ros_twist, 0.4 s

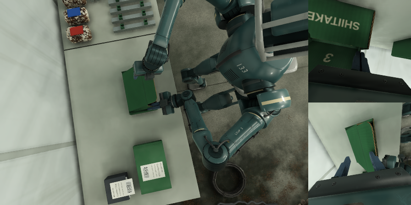R 516 -13 1072, 28 -1 -96, -96 3 -28, 58. L 513 115 921, 90 -1 -43, 2 100 2, 2. Base. Camera 513 221 1822, -3 -14 -99, -98 20 0

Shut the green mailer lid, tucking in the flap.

right_twist: {linear: {x: -0.041, y: 0.006, z: -0.123}, angular: {x: 0.00, y: 0.01, z: 0.01}}
right_gripper: {position: 0.058}
left_twist: {linear: {x: 0.000, y: 0.000, z: 0.000}, angular: {x: 0.00, y: 0.00, z: 0.00}}
left_gripper: {position: 0.000}
cmd_vel: {linear: {x: 0.000, y: 0.000}, angular: {z: 0.000}}
